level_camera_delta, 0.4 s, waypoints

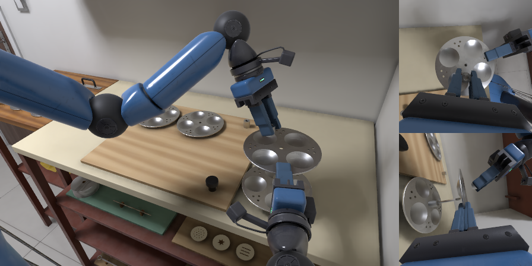R 146 390 410, 19 0 98, 0 -100 0, 3. L 136 344 503, 36 88 -31, -66 0 -75, 21. Base. Camera 550, -4 57 82, 100 7 0

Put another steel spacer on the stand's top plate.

R500528499500500500497 L500500500500500500479 B500500500
